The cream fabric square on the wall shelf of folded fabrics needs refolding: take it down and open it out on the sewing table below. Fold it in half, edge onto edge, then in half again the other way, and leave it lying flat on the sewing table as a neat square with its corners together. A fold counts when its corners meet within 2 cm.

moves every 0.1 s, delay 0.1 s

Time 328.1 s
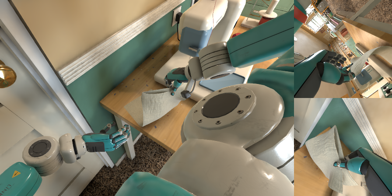C552 R518586323499600501428499570004t516527583i511535583m503549583r492557580l483556573e564515289 L480590296544526586411500545030t510489582i514449583m503449583r492449580l482447572e437563227 E445552

R515516483509500510500l500503499
R514517484509500509500
R510512488506500506500
Rl499503499
hold
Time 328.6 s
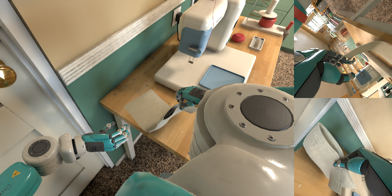C552 R525593316482597517431475568004t516527583i511535583m503549583r492557580l483558572e574532269 L480590296544526586411500545030t510489582i514449583m503449583r492449580l482447572e437563227 E445552

R500500499l499503499
hold
Rl500503499
hold
hold
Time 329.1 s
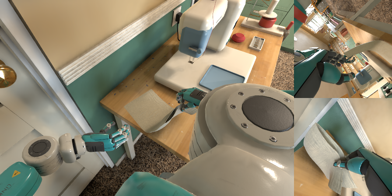C552 R525594316482597517431475568004t516527583i511535583m503549583r492557580l482560572e574532268 L480590296544526586411500545030t510489582i514449583m503449583r492449580l482447572e437563227 E445552

hold
hold
hold
R496496496500497503500
R491494494500494506500
R490493493500493508500
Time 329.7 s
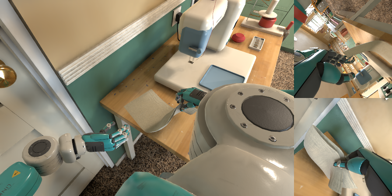C552 R524593315479596516430473566004t516527583i511535583m503549583r492557580l482562571e574532269 L480590296544526586411500545030t510489582i514449583m503449583r492449580l482447572e437563227 E445552

R490493493501493508500
R490492493501493508500
R491493493500494508500
R495495495500496505500
hold
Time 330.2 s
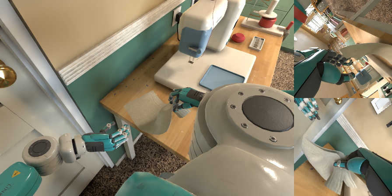C552 R518589312464592513427463557004t516527583i511535583m503549583r492557580l482562571e574532268 L480590296544526586411500545030t510489582i514449583m503449583r492449580l482447572e437563227 E445552

hold
hold
hold
hold
R499500499
hold
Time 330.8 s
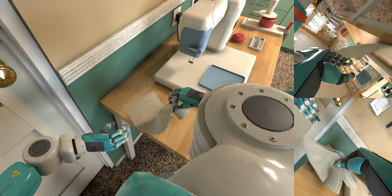C552 R518589312463592513426463557004t516527583i511535583m503549583r492557580l482562571e574532268 L480590296544526586411500545030t510489582i514449583m503449583r492449580l482447572e437563227 E445552

R500500499
hold
hold
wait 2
Re499498505
hold
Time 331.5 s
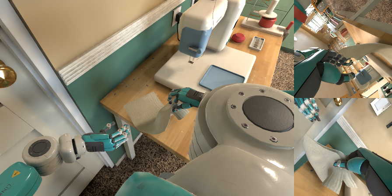C552 R518589312463592513426463557004t516527583i511535583m503549583r492557580l482562571e574532269 L480590296544526586411500545030t510489582i514449583m503449583r492449580l482447572e437563227 E445552

Re498495509
Re498492511
R500499499500500500500e498491511
Re497493511
Re496492513
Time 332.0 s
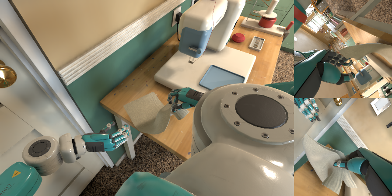C552 R518589312464592513426463557004t516527583i511535583m503549583r492557580l482562571e573529272 L480590296544526586411500545030t510489582i514449583m503449583r492449580l482447572e437563227 E445552

Re494488518
Re492485521
Re489484525
Re485483529
Re482484531
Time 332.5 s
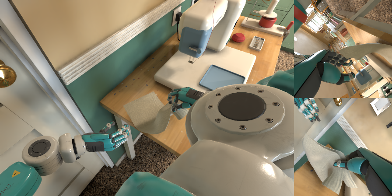C552 R518589312463592513426463557004t516527583i511535583m503549583r492557580l482562571e570522281 L480590296544526586411500545030t510489582i514449583m503449583r492449580l482447572e437563227 E445552

Re479486531
Re483491523
hold
hold
hold
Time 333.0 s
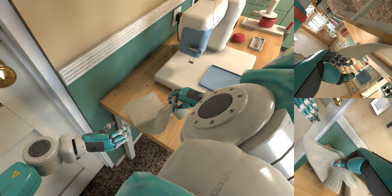C552 R518589312463592513426463557004t516527583i511535583m503549583r492557580l482562571e562516293 L480590296544526586411500545030t510489582i514449583m503449583r492449580l482447572e437563227 E445552

hold
hold
R507506499504503500500
R514512498508507501500
R517514498510508501500
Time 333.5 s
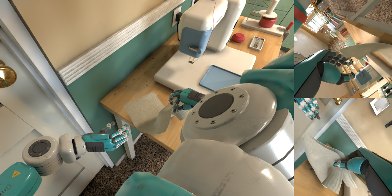C552 R520591312464591518428460557004t516527583i511535583m503549583r492557580l482562571e562517294 L480590296544526586411500545030t510489582i514449583m503449583r492449580l482447572e437563227 E445552

R517515497510507500500e496520513
R515516496509505501500e491523518
R514516494508503502500e486528521
R514517494507502502500e483530522
R514517493507502502500
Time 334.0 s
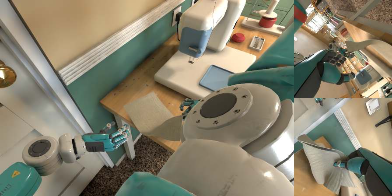C552 R528599311464586535435449557004t516527583i511535583m503549583r492557580l482562571e559528301 L480590296544526586411500545030t510489582i514449583m503449583r492449580l482447572e437563227 E445552

R512516493507502503500
R510515493507502504500
R508515492507502504500
R507514492507502504500e490532496
R504508494504501503500
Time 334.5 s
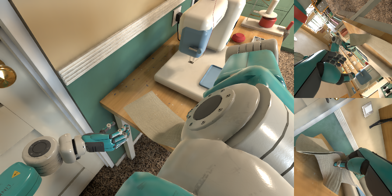C552 R533608308460579547440439552004t516527583i511535583m503549583r492557580l482562571e548548308 L480590296544526586411500545030t510489582i514449583m503449583r492449580l482447572e437563227 E445552

R502502497
hold
hold
hold
R499500500t495511496i503495498m500492500r500489501l499489503
R498500501499500500500t493491498i504513499m499500500r500492500l500488501
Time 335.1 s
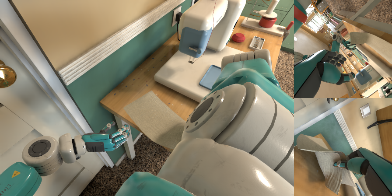C552 R534609307459577549442437551004t516527583i511535583m503548583r492557580l482562571e547553307 L480590296544526586411500545030t510489582i514449583m503449583r492449580l482447572e437563227 E445552

R498499502498500500500t492481495i505520497
R498499502498500500500t493482495i504519496m500504500
R497499502498500500500t499490500i500506500e504493500
R497500502498500500500t501499502i498497502e505494499
R498500501498500500500e504494500
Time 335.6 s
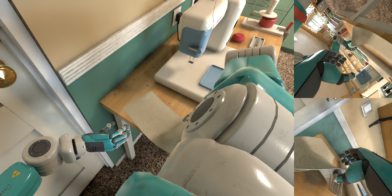C552 R532609309459579546442439553030t509511580i516554582m503548583r492549580l482550572e548551307 L480590296544526586411500545030t510489582i514449583m503449583r492449580l482447572e437563227 E445552

R497500501498500500500
R497499502498499500500i500498500
R497499502i500499500
R499499501499500500500
hold
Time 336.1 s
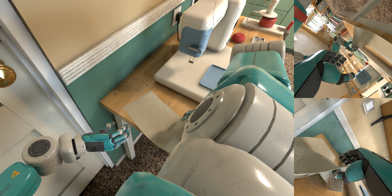C552 R531609310459580543441440555025t510513582i514549583m503549583r492549580l482550572e549548307 L480590296544526586411500545030t510489582i514449583m503449583r492449580l482447572e437563227 E445552

hold
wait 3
R503502497501500501500
R506503496501500502500
R508503496501501503500e501508496
R508503496501501503500e502508495
